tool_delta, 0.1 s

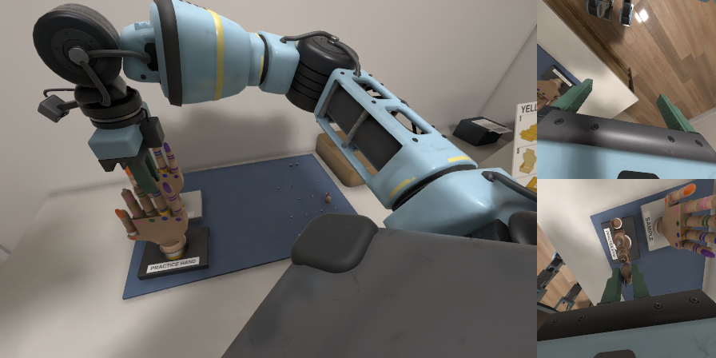R -208 251 291, -2 100 6, -20 -6 98, 18. L -262 120 -103, 0 100 0, -61 0 -79, 110. Base. Head -52 40. Camera 487, 0 64 76, 100 0 0

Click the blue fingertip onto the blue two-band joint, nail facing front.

R500500498500500500514 L500500500
